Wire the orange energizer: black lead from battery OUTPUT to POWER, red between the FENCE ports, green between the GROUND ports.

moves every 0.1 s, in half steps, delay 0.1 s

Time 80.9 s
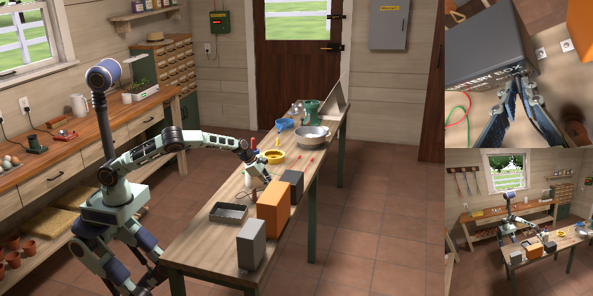C524 R548750697557582494461521410013e437662658

hold
R500498500500500500500
hold
hold
hold
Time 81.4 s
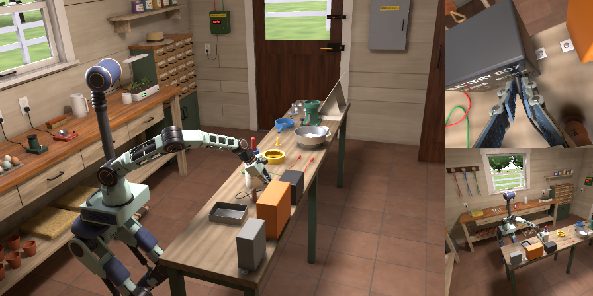C524 R548750697557582494461521410013e437662659

R498500501500500500515
hold
hold
hold
hold
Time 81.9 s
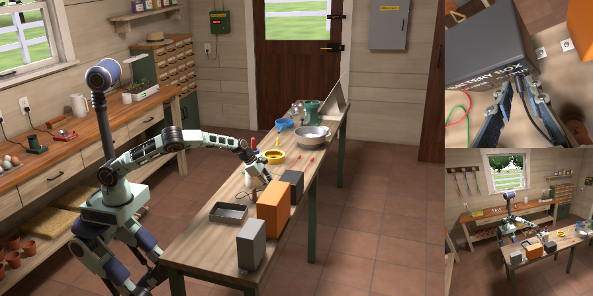C524 R548750697557582494461521410028e437662659

hold
R496494501
R485484503501500502500
R475470503501500502503
R468456503
